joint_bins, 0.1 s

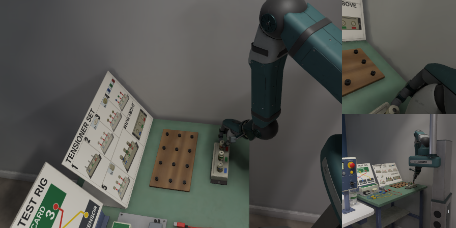R joints 54 64 128 -52 28, 329 -327 938, 30 7 -95, 23 -97 0, 4, tips 11 33 124, 17 59 125, 6 45 63. Torso joints 887. Camera 476 310 1824, 4 -66 -75, -100 1 -6

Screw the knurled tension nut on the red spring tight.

129 131 128 121 140 0 128 128 128 128 128 128 128 128 128 128
